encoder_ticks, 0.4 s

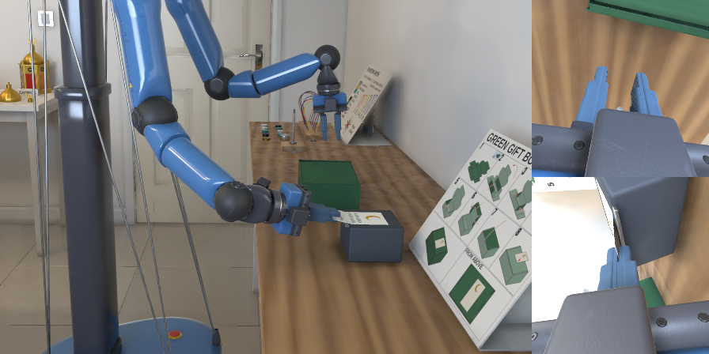R joints 48 7 68 81 -71 -7, 531 -400 884, 88 43 -22, -24 -2 -97, 0. L joints -6 17 95 -1 -106 -82, 551 165 937, 11 0 -99, -99 -3 -11, 28. Torso joints 745. Base. Camera 456 -1642 1304, -5 96 -27, 100 6 2
2590,2129,2818,2973,1241,1967,0,1974,2243,3130,2039,842,1115,28,745,0,0,2048

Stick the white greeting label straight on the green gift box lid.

2589,2107,2917,2942,1228,2049,0,1973,2244,3128,2039,841,1116,28,745,0,0,2048
